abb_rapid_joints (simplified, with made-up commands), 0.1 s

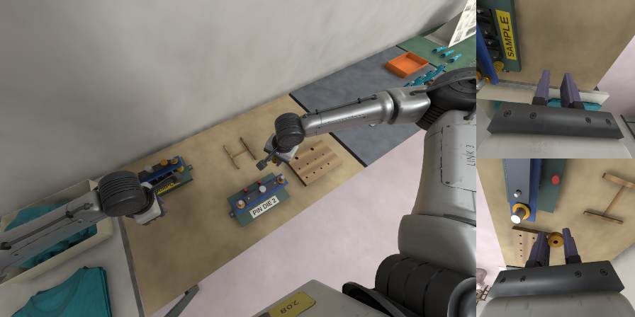R joints 104 57 -123 125 84 -68 -55, 412 -268 171, 0 0 -100, 85 53 0, 25. L joints 81 45 -91 126 81 -88 -2, 401 161 195, 0 0 -100, -99 -11 0, 21. Torso joints 372. Base. Head -24 62. Camera 218 -26 702, 42 -19 -89, -41 -91 0
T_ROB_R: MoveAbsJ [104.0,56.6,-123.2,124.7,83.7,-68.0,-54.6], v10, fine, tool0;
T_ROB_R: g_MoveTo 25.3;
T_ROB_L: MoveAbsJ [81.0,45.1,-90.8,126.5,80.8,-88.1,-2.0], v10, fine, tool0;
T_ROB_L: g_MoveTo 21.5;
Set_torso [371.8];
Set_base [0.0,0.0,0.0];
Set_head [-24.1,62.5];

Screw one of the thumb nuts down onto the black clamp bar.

T_ROB_R: MoveAbsJ [106.0,56.8,-122.7,133.2,83.0,-70.1,-49.2], v400, fine, tool0;
T_ROB_R: g_MoveTo 1.1;
T_ROB_L: MoveAbsJ [81.1,45.2,-90.7,126.5,80.9,-88.2,-2.0], v10, fine, tool0;
Set_base [0.2,0.1,0.0];
